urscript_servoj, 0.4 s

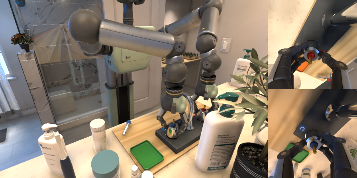R joints 108 23 -111 96 -72 13 119, 555 -95 87, 3 4 -100, 72 69 5, 43, tips 0 -27 145, 23 22 147, 0 33 147, -23 21 147. L joints 122 15 -132 99 -54 23 -161, 555 109 88, 3 3 -100, -88 -48 -4, 42, tips 0 28 145, 23 -21 146, 0 -33 147, -23 -22 146. Torso joints 757. Base. Camera 863 -468 467, -77 48 -41, 53 85 -1
servoj([1.8831, 0.3961, -1.9391, 1.6725, -1.2504, 0.2335, 2.0794]) # right
rq_move(169) # right
set_thumb([0.000, -0.027, 0.145]) # right
set_index([0.023, 0.022, 0.147]) # right
set_middle([0.000, 0.033, 0.147]) # right
set_ring([-0.023, 0.021, 0.147]) # right
servoj([2.1214, 0.2563, -2.3032, 1.7228, -0.9512, 0.3986, -2.8119]) # left
rq_move(169) # left
set_thumb([0.000, 0.028, 0.145]) # left
set_index([0.023, -0.021, 0.146]) # left
set_middle([0.000, -0.033, 0.147]) # left
set_ring([-0.023, -0.022, 0.146]) # left
set_torso([0.757])
set_base([0.000, 0.000, 0.0000])

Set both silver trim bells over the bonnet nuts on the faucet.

servoj([1.8899, 0.3889, -1.9413, 1.6607, -1.2563, 0.2455, 2.0525]) # right
rq_move(158) # right
set_thumb([0.000, -0.030, 0.145]) # right
set_index([0.023, 0.025, 0.147]) # right
set_middle([0.000, 0.037, 0.147]) # right
set_ring([-0.023, 0.024, 0.147]) # right
servoj([2.1241, 0.2586, -2.2995, 1.7191, -0.9567, 0.4049, -2.8030]) # left
rq_move(160) # left
set_thumb([0.000, 0.030, 0.145]) # left
set_index([0.023, -0.025, 0.146]) # left
set_middle([0.000, -0.036, 0.147]) # left
set_ring([-0.023, -0.025, 0.146]) # left
set_base([0.000, 0.000, 0.0005])
